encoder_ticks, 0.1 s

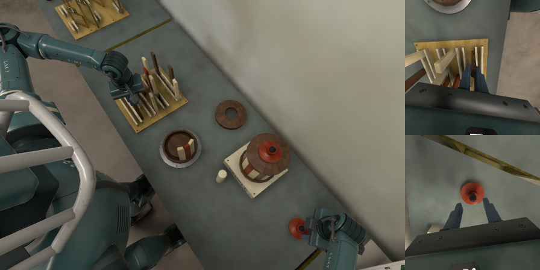R joints 96 46 -124 65 -72 65 -109, 548 -392 74, 0 0 -100, -84 -54 0, 47. L joints 71 85 -81 132 -98 84 -58, 311 328 135, 0 0 -100, -96 28 0, 9. Torso joints 339. Base. Camera 256 -169 871, 24 30 -93, 81 -58 2
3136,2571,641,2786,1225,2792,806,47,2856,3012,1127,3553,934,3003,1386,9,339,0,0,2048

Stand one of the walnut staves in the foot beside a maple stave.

3136,2572,641,2787,1225,2792,806,47,2868,3015,1140,3558,952,3020,1385,0,339,0,0,2048
